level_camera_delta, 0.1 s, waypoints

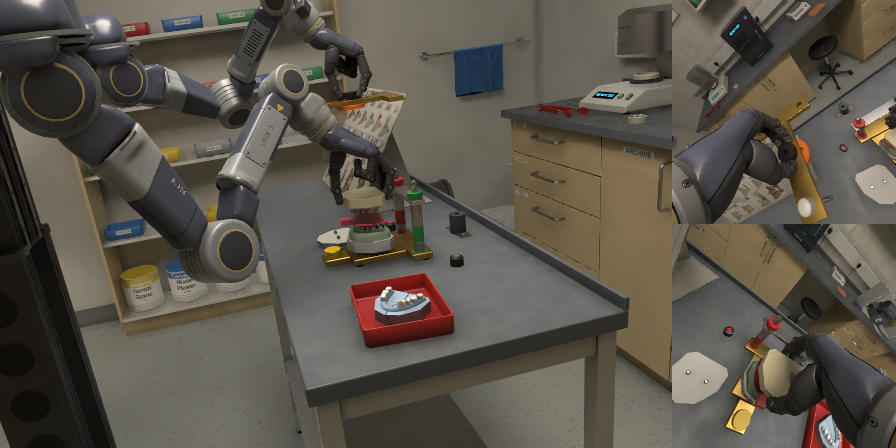R 11 267 973, 0 100 0, 98 0 19, 66, tips 15 7 125, 24 88 125, 6 88 125, -10 43 56, -22 42 51. L 16 100 1176, 0 100 0, -98 0 -19, 23, tips 15 -25 125, 24 -64 125, 6 -64 125, -10 -43 56, -22 -42 51. Base. Camera 393, -4 31 95, 99 13 0

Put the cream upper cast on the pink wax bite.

R502508502500500500485t501523498i499488500m500488499r500499500l500500500 L500500499500500500485t502481495i498511496m500509496r500500500l501501501 B500500500
